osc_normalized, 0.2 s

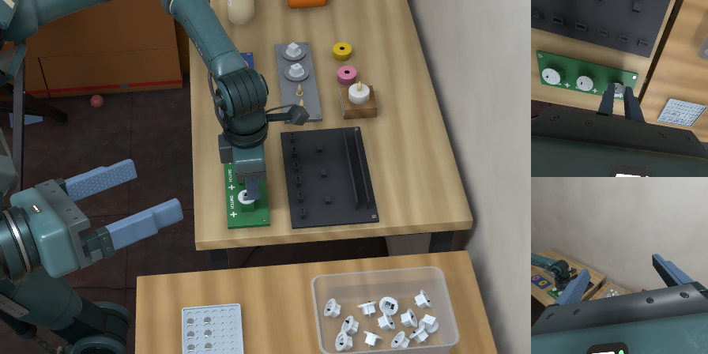R 401 -185 1280, 81 58 -7, 56 -74 37, 110. L 456 191 862, 4 1 -100, 17 -99 0, 17. Base. Camera 592 -748 1946, -8 66 -75, 100 9 -3

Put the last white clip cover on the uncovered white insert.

[0.000, 0.000, 0.000, 0.000, 0.000, 0.000, -1.00, -0.060, 0.001, -0.022, 0.004, 0.016, -0.005, 0.77, 0.000, 0.000, 0.000]
